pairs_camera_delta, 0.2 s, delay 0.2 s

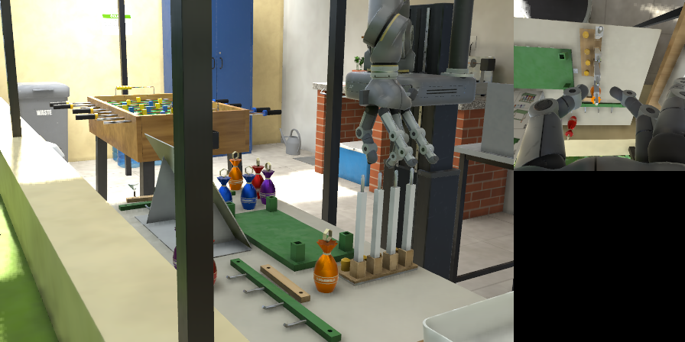R 284 -33 1262, 1 98 19, 50 16 -85, 38, tips 0 -32 176, 30 123 159, 0 29 178, -30 123 159. Base. Camera 551, 1 -97 -23

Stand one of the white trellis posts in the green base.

position x=+0 y=+17 z=+4 rotation rx=-0.1 ry=+0.0 rz=+0.0 grip=-1 thumb thumb_x=+0 thumb_y=+0 thumb_z=+0 index index_x=+0 index_y=+2 index_z=-2 middle middle_x=+0 middle_y=+0 middle_z=+0 ring ring_x=+0 ring_y=+2 ring_z=-2
